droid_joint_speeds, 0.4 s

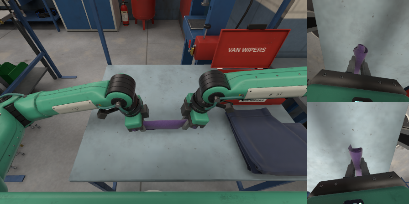R joints 94 46 -103 132 -95 69 -7, 417 -121 100, 3 21 -98, -100 -5 -4, 18. L joints 65 31 -73 129 -108 94 5, 409 40 99, 5 -21 -98, 100 5 4, 17. Torso joints 609. Base. Head 0 50. Camera 132 0 575, 64 0 -77, 0 -100 0

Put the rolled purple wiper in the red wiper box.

[0.12, 0.27, 0.01, -0.07, 0.14, 0.04, -0.29, 0.85, 0.14, -0.29, 0.01, -0.31, 0.03, 0.04, -0.10, 0.86, 0.001, 0.000, 0.000, 0.000, 0.00, 0.00]
